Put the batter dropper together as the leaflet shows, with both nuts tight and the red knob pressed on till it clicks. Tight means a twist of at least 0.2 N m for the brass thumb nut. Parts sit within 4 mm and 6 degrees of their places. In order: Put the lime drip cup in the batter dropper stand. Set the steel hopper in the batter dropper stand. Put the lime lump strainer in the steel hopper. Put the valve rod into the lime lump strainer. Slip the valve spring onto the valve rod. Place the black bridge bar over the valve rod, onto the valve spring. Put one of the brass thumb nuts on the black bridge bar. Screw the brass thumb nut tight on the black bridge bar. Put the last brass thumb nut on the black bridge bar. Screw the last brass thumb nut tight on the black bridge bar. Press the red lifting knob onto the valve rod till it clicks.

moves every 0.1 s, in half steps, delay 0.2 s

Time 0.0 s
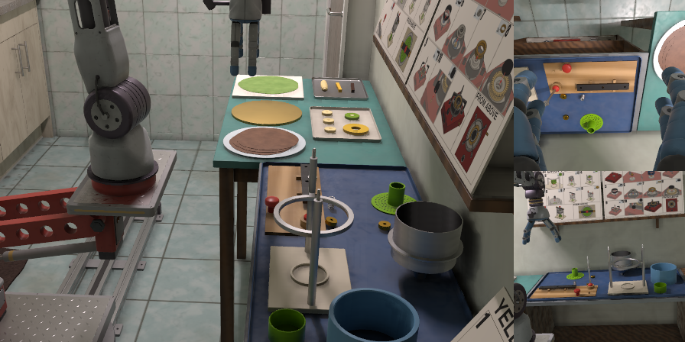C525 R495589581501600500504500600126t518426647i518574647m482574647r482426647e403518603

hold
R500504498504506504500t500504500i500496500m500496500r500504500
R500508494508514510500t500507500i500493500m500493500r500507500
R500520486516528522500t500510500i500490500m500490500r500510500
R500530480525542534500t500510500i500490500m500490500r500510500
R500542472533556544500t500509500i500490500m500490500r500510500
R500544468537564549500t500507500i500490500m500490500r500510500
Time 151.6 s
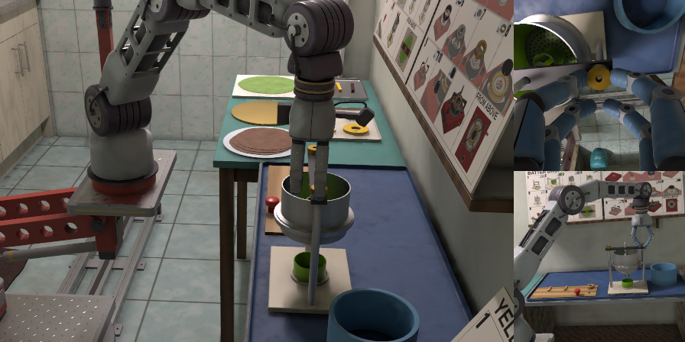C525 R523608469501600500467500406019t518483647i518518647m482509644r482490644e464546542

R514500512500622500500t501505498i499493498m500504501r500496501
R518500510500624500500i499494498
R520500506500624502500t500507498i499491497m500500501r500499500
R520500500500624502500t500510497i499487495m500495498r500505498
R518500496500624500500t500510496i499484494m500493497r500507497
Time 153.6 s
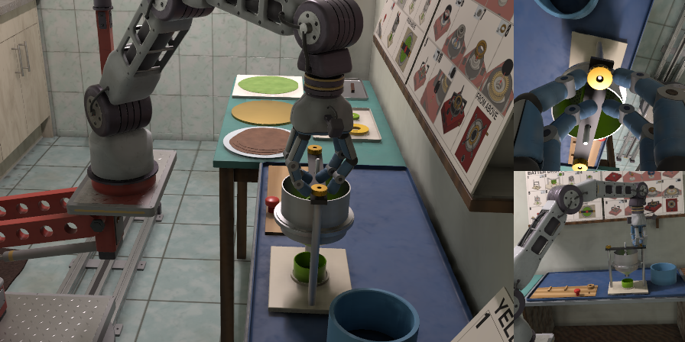C525 R526608471501600500408501460028t518479646i518523647m482511643r482488643e465546543

R490502484500376500500i500499500m500508503r500492503
R494500482500376500500
R496498482500376498500m500503501r500496501
R500500482500376500500
R504500482500376500500m500502500
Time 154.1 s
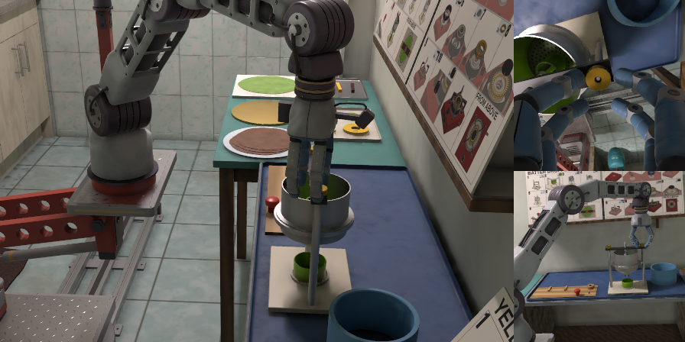C525 R523608467501600500496500400030t518477646i518523647m482521646r482479646e464547541

R510502484500378500500
R512500486500378498500
R514502488500376500500
R516500492500376500500
R520500496500376500500
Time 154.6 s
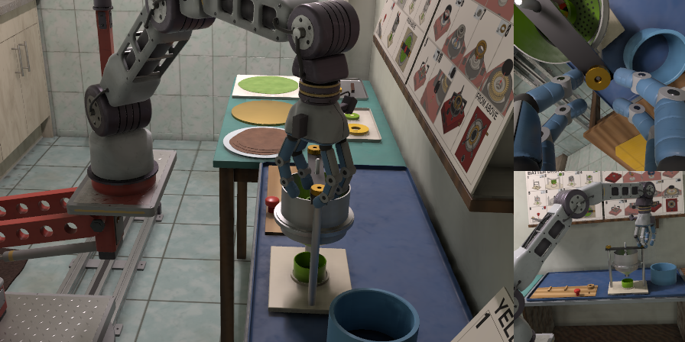C525 R526608463501600500593499463030t518477646i518523647m482523646r482477646e467552537

R520500500500376500500
R518500504500376500500
R516500508500378500500
R514500512500378498500
R512500516500376498500
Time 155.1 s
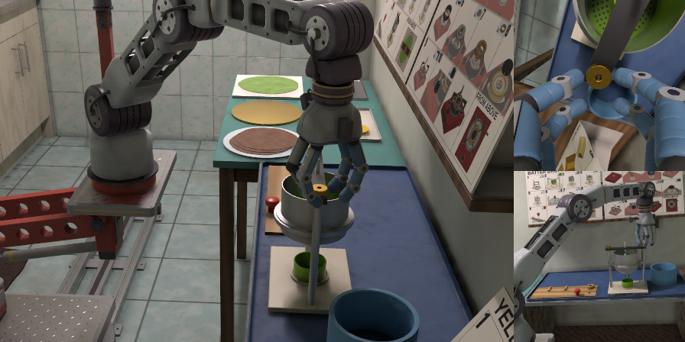C525 R530608463500600500581500558030t518477646i518523647m482523646r482477646e470555536

R508500518500376500500
R504500518500376500500
R500500518500376500500
R496498518500386500500
R496500512500426500500
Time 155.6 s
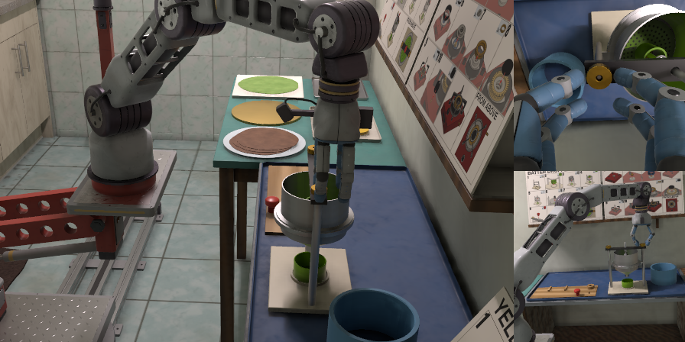C525 R532608468500600500472500596030t518477646i518523647m482523646r482477646e470553539

R498500504
hold
hold
R502500500500504500500t500503500i500497500m500497500r500502500
R502500498500506500500t500504500i500495500m500496500r500504500
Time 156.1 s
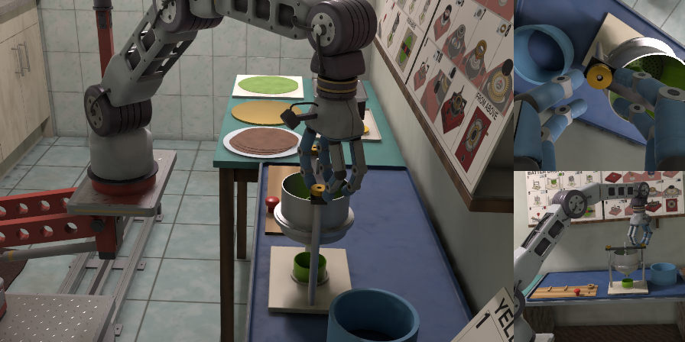C525 R532608469500600500452500588030t518477646i518523647m482523646r482477646e469551540

R502500498500510500500t500504500i500495500m500496500
R500500496500520500500t500504500i500495500m500496500r500504500
R502500492500558500500t500501500i500497499m500499500r500501500
R504502486500598500500t500504499i500492497m500494498r500506498
R502502482500618500500t500507497i500487495m500490496r500510496
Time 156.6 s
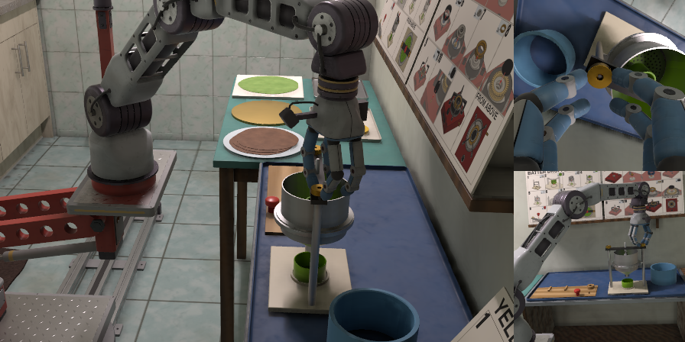C525 R532608469501600500472500596022t518481646i518520647m482518646r482482646e470552539

R496500480500622500500t500508497i500487495m500488496r500511496
R492500482500624500500t500510496i500486494m500490496r500509496
R488500484500624502500t500511496i500484494m500493497r500507498
R486500488500622502500t500512495i500482493m500494497r500506498
R484500492500622500500
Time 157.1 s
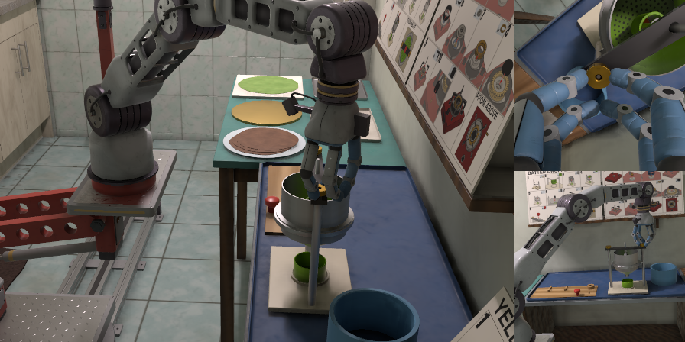C525 R531609464500600500580500560019t518482646i518517646m482507642r482493642e470555536

R482498496500624500500t500514495i500481493m500493497r500507497
R482498500500624500500
R482500504500624500500
R482500508500624500500
R486500512500624500500t501513495i500483494m500495498r500505498
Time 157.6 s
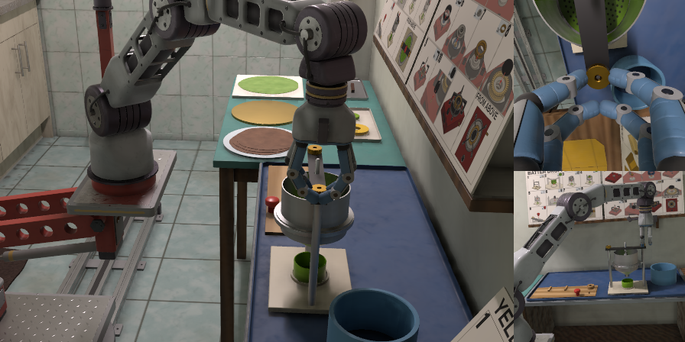C525 R526609463501600500589499455019t518482646i518517646m482506642r482494642e467552537

R490500514500622500500i500484495m500496499r500504499
R492500518500622500500t501512496i500485495r500503499
R496500520500624500500t500511496i500486495m500497499r500502499
R502500520500624500500t500510497i500487496m500498500r500501500
R506500520500624500500t500509497i500489496m500500501r500499500
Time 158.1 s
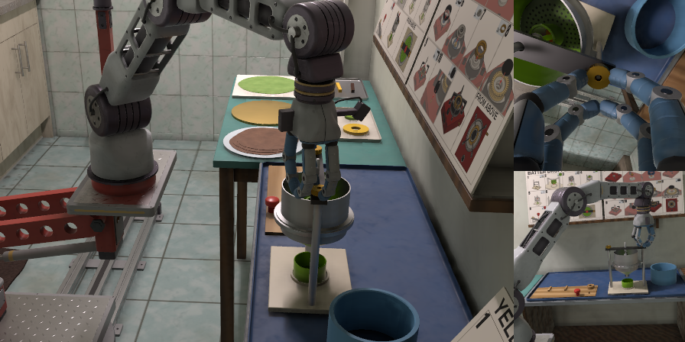C525 R523608467501600500510500401019t518482646i518517647m482506642r482494642e464547541

R510500518500624500500t500508497i500491497m500501501r500498501
R514500516500622500500t501507498i500492497m500503501r500497501
R518500512500622500500t501506498i500493498m500504501r500496502
R520500508500624500500t501505498i499493498m500504501
R520500504500624500500i499493498m500503501r500497501
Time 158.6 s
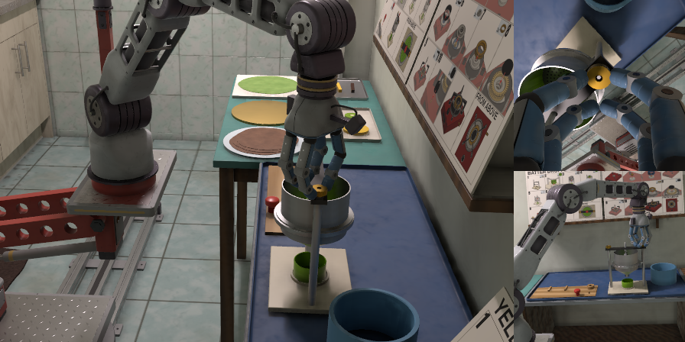C525 R526608471500600500410500457020t518482646i518519647m482510644r482490644e464545543

R520500500500624500500
R520500496500622500500t500506498i499491497m500499499r500501499
R518500494500614500500t500507497i499488496m500496498r500504498
R512500494500574500500t500508497i499487495m500495498r500505498
R506500498500530500500i499486495
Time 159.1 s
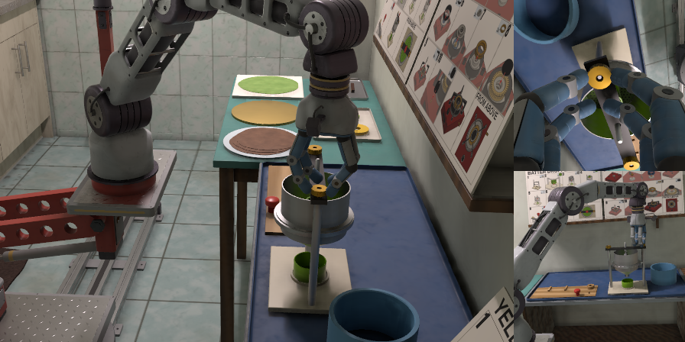C525 R530608471501600500418501557020t518483646i518519647m482509643r482490643e467548542

Rt500508497m500497499r500503499
R500500500
R500500500500498500500t500506498i500490497m500499500r500501500
R500500500500492500500t500502499i500497499m500501500r500499500
R498500502500478500500t500499500i500501500
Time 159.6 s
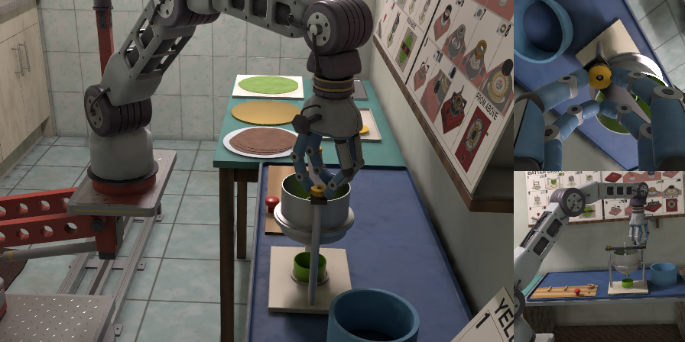C525 R531608471501600500421500562020t518483646i518519647m482507643r482493643e468549541

R492500504500440500500r500499500
R486500504500402500500t500499500m500501500r500499500
R482500502500382498500t500499500i500501500m500502500r500498500
R480500500500376498500t500497500i500502499m500504500r500496500
R480500496500376500500t500495500i500504500m500504501r500496501
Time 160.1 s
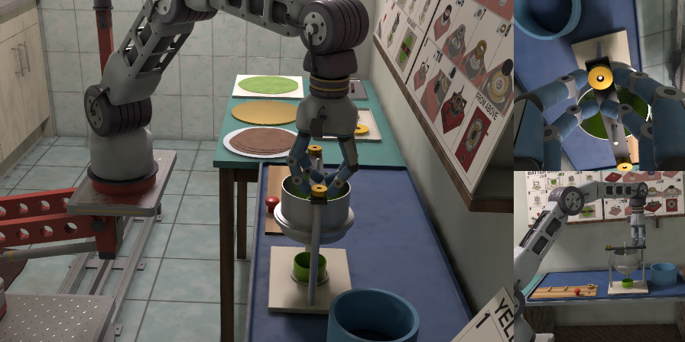C525 R528608472501600500400501504024t518481646i518521647m482508643r482491643e466547543

R482500492500376500500t500497500i500503500m500507502r500493502
R486500486500376498500i500501500m500509502r500492502
R490500484500376498500m500509502r500492502
R494500482500376500500m500507502r500494502
R496500482500376500500i500499500r500496502
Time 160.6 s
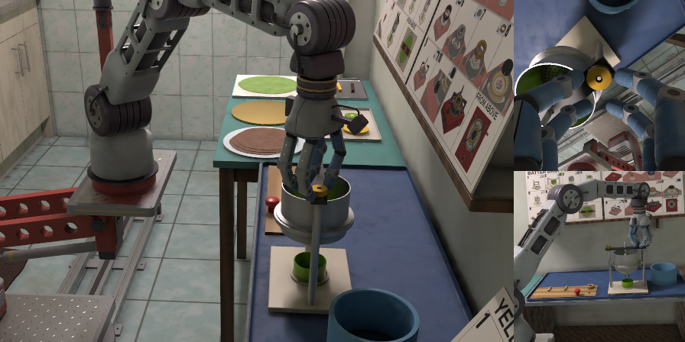C525 R524609469501600500463501407030t518477646i518524647m482519645r482481645e464546542

R500500482500376500500r500497501
R504500482500378498500m500501501
R508502484500378500500
R512500486500376500500m500501500
R516502488500376500500
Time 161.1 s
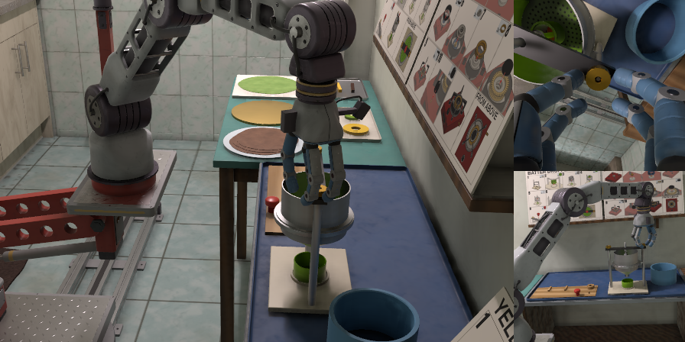C525 R524608464500600500567500426030t518477646i518523647m482522647r482477647e465550538

R516500492500376498500
R518500496500376500500
R520500500500376500500
R520500504500376500500
R516500510500376498500
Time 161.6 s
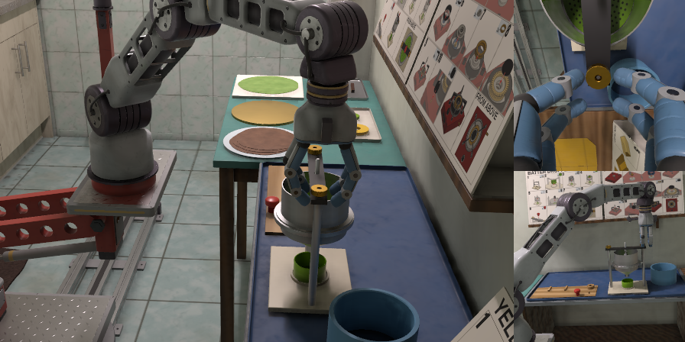C525 R529608463500600500598500518030t518477646i518523647m482523646r482477647e469555535

R514500514500376498500
R512500516500376500500
R510500516500378500500
R504500518500378500500
R498500518500376500500
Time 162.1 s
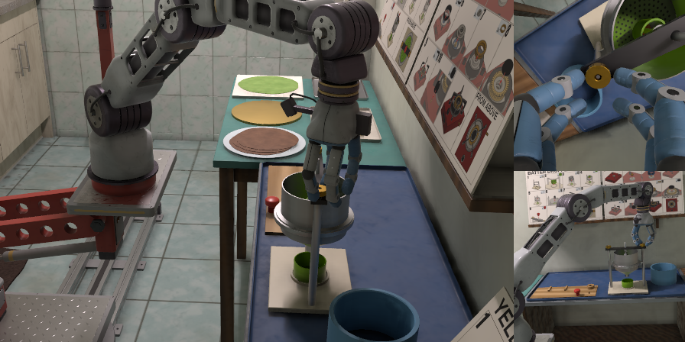C525 R532608467501600500516500599030t518477646i518523647m482523646r482477647e471554537

R496500518500384500500
R496498510500426500500
R498500504500472500500
hold
hold
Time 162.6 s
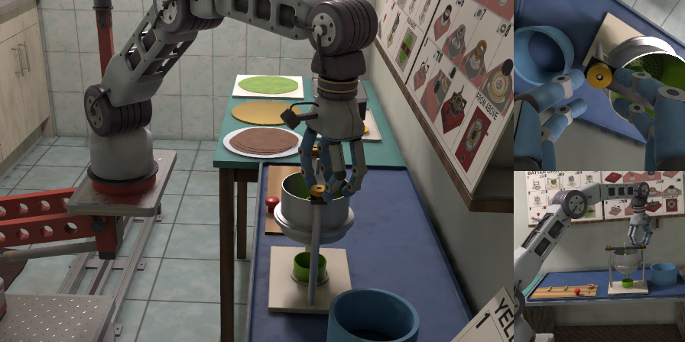C525 R532609469500600500452500588030t518477646i518523647m482523646r482477647e469551540

R502500500500504500500i500498500m500499500r500502500
R502500500500506500500t500504500i500494500m500495500r500505500
R500500500500510500500t500508500i500491500m500492500r500508500
R500500498500520500500t500510500i500494499m500490500r500505500
R502500492500556500500t500499500i500500499m500495500r500505500
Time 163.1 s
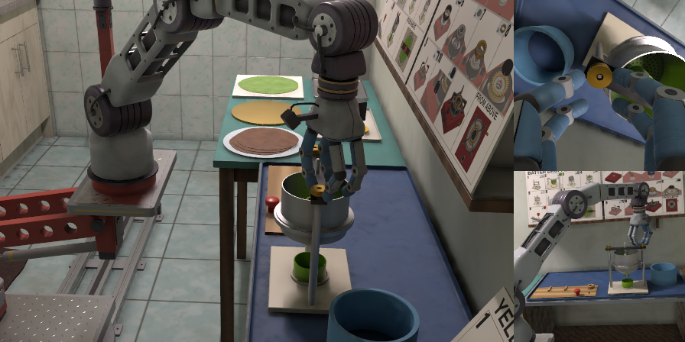C525 R532609469500600500455500590023t518481646i518519647m482519646r482481647e469551540

R504502486500596500500t500501499i500497499r500502500
R500502482500616500500t500510496i500483494m500489495r500513495
R498500482500620500500t500521492i500471488m500477488r500524488
R492500482500622500500t500527487i500463480m500470481r500531481
R490500484500622500500m500477486r500523486
